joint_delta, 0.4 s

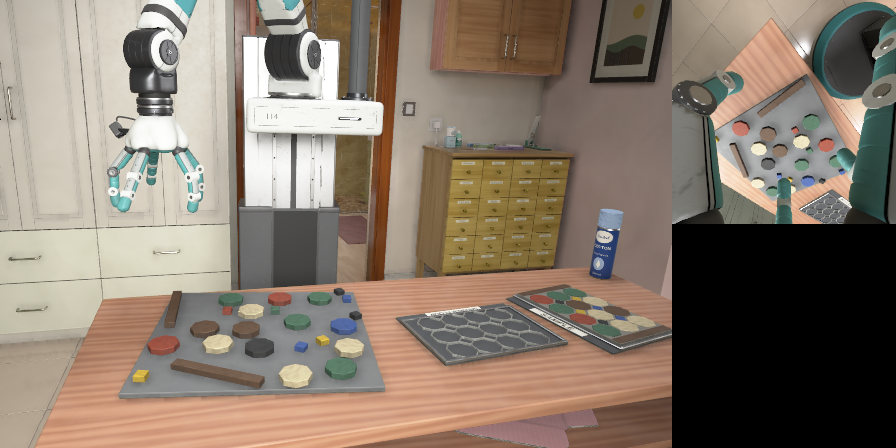R joints 33 30 118 0 33 -126, 446 -250 217, 0 0 -100, -4 100 0, 129, tips 0 -74 147, 113 -37 129, 42 58 147, -42 58 147, -113 -37 129. Torso joints 861. Base. Camera 1347 -52 412, -96 13 -26, 13 99 4

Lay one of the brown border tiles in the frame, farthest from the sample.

R493598482502414486471t500511500i500500500m490486500r510486500l500500500 B500500500
